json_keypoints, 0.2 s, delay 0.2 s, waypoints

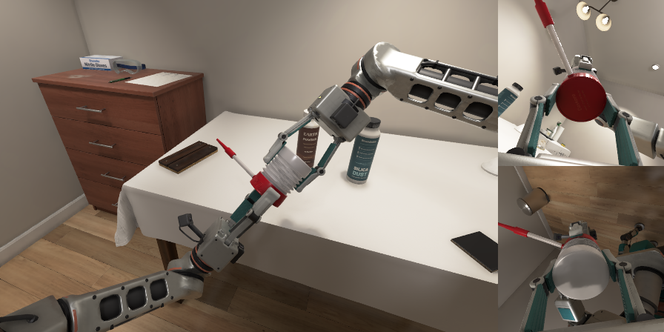R 595 -283 236, 0 73 -68, -52 -58 -62, 74. L 595 -240 196, 0 -73 68, -86 35 37, 75. Camera 232 -37 509, 78 -35 -52, -41 -91 0
{"right": {"points": [595.6, -371.2, 317.8, 620.2, -255.8, 265.8, 570.8, -310.3, 206.9]}, "left": {"points": [595.5, -152.4, 114.1, 554.0, -223.8, 213.3, 636.2, -256.7, 178.3]}}

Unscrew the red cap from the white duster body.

{"right": {"points": [596.4, -371.8, 318.4, 592.2, -258.5, 264.1, 598.8, -309.4, 209.2]}, "left": {"points": [596.8, -148.8, 112.1, 581.8, -213.1, 219.1, 611.7, -260.2, 168.5]}}
